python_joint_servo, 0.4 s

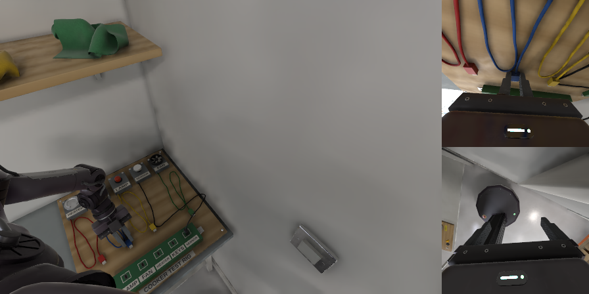R joints -59 4 2 136 -14 -77 16, 166 -217 105, 0 0 -100, 0 -100 0, 110. L joints 31 70 -78 64 -58 27 -33, 267 457 17, -18 -46 -87, 93 -37 0, 17. Torso joints 945. Base. Head 23 46. Camera 126 34 796, 64 27 -71, 39 -92 0
right.servo_j([-1.038, 0.061, 0.030, 2.382, -0.246, -1.337, 0.277])
right.gripper.move(0.110)
left.servo_j([0.548, 1.221, -1.365, 1.119, -1.010, 0.479, -0.577])
left.gripper.move(0.017)
torso.move(0.945)
base.move(0.000, 0.000, 0.000)
head.move(0.400, 0.795)

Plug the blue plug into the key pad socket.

right.servo_j([-1.041, 0.060, 0.032, 2.383, -0.247, -1.335, 0.276])
left.servo_j([0.518, 1.310, -1.339, 1.261, -0.941, 0.427, -0.572])
left.gripper.move(0.000)
